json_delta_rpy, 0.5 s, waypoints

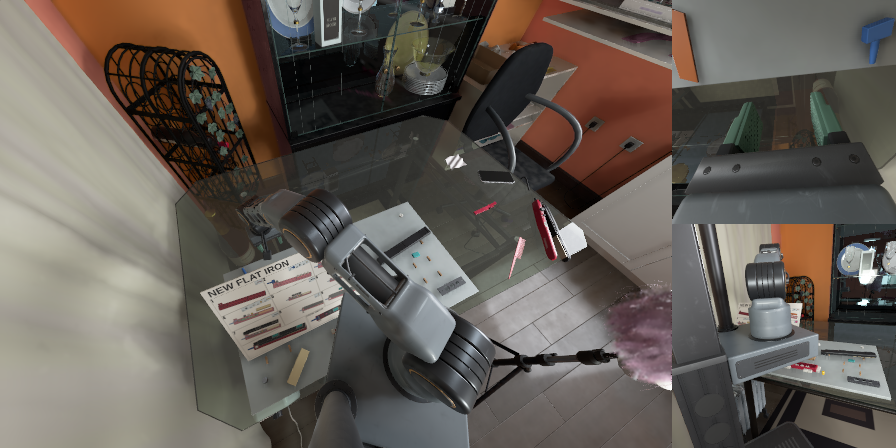R 317 490 107, 0 -1 -100, -65 76 -1, 58. Base. Head 12 58. Camera -13 181 831, 53 11 -84, 21 -98 0

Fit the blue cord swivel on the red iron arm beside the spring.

{"arm": {"position": {"x": -77.4, "y": 93.6, "z": -22.2}, "rotation": {"roll": 0.5, "pitch": -0.1, "yaw": 10.2}}, "base": {"forward": 0.7, "left": 0.0, "turn_left": 0.0}}
